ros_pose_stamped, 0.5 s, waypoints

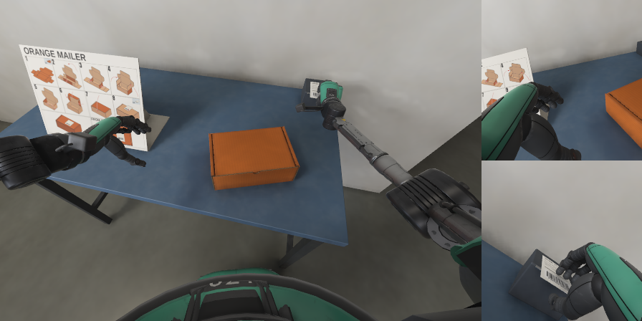R 734 -382 80, 64 -20 -74, 71 -23 67, 32, tips 15 23 124, 21 70 125, 4 70 125, -13 70 122, -27 71 109. L 442 210 179, 23 -42 -88, -97 1 -26, 80, tips 15 1 124, 21 -94 126, 4 -95 126, -13 -94 122, -28 -95 107. Base. Head -5 50. Camera 105 -7 549, 59 -6 -81, -9 -100 1
right_pose: {position: {x: 0.7343, y: -0.3823, z: 0.0803}, orientation: {x: 0.754, y: 0.550, z: 0.212, w: 0.291}}
right_gripper: {position: 0.0318}
right_thumb: {thumb_x: 0.0154, thumb_y: 0.0232, thumb_z: 0.1238}
right_index: {index_x: 0.0210, index_y: 0.0697, index_z: 0.1252}
right_middle: {middle_x: 0.0042, middle_y: 0.0704, middle_z: 0.1249}
right_ring: {ring_x: -0.0126, ring_y: 0.0698, ring_z: 0.1217}
right_little: {little_x: -0.0273, little_y: 0.0715, little_z: 0.1092}
left_pose: {position: {x: 0.4416, y: 0.2100, z: 0.1785}, orientation: {x: 0.663, y: -0.707, z: 0.241, w: 0.063}}
left_gripper: {position: 0.0798}
left_thumb: {thumb_x: 0.0146, thumb_y: 0.0006, thumb_z: 0.1242}
left_index: {index_x: 0.0207, index_y: -0.0938, index_z: 0.1256}
left_middle: {middle_x: 0.0038, middle_y: -0.0945, middle_z: 0.1256}
left_ring: {ring_x: -0.0129, ring_y: -0.0943, ring_z: 0.1215}
left_little: {little_x: -0.0279, little_y: -0.0954, little_z: 0.1069}
base: {forward: 0.0000, left: 0.0000, turn_left: 0.000}
head: {pan: -0.088, tilt: 0.874}

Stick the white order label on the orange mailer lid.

right_pose: {position: {x: 0.7401, y: -0.3840, z: 0.0807}, orientation: {x: 0.754, y: 0.549, z: 0.212, w: 0.291}}
right_gripper: {position: 0.0198}
right_thumb: {thumb_x: 0.0150, thumb_y: 0.0286, thumb_z: 0.1239}
right_index: {index_x: 0.0210, index_y: 0.0621, index_z: 0.1252}
right_middle: {middle_x: 0.0043, middle_y: 0.0629, middle_z: 0.1249}
right_ring: {ring_x: -0.0126, ring_y: 0.0603, ring_z: 0.1217}
right_little: {little_x: -0.0273, little_y: 0.0620, little_z: 0.1092}
left_pose: {position: {x: 0.4415, y: 0.2098, z: 0.1785}, orientation: {x: 0.662, y: -0.707, z: 0.241, w: 0.063}}
left_gripper: {position: 0.0799}
left_thumb: {thumb_x: 0.0148, thumb_y: 0.0010, thumb_z: 0.1241}
left_index: {index_x: 0.0208, index_y: -0.0939, index_z: 0.1256}
left_middle: {middle_x: 0.0038, middle_y: -0.0952, middle_z: 0.1257}
left_ring: {ring_x: -0.0129, ring_y: -0.0945, ring_z: 0.1215}
left_little: {little_x: -0.0284, little_y: -0.0957, little_z: 0.1070}
base: {forward: 0.0000, left: -0.0001, turn_left: 0.000}
head: {pan: -0.086, tilt: 0.874}
